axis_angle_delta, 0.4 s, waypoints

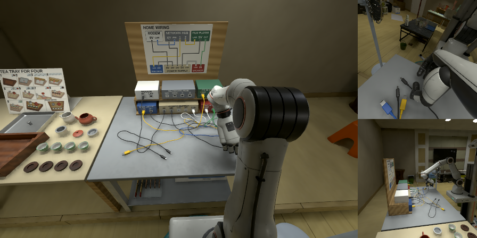R 461 -164 48, 3 -31 -95, -100 -9 0, 11, tips 25 44 154, 25 90 157, 9 62 106, -14 57 94, -30 55 85. Base. Head -2 42. Camera 26 153 651, 74 -3 -67, -3 -100 0

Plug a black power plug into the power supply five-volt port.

position: 0.6 -3.5 -3.4; rotation: 0.16 -0.74 0.65 2.8; gripper: 1.0; thumb: 0.0 0.0 0.0; index: 0.0 0.0 0.0; middle: 0.0 0.0 0.0; ring: 0.0 0.0 0.0; little: 0.0 0.0 0.1
base: 0.0 0.0 0.0
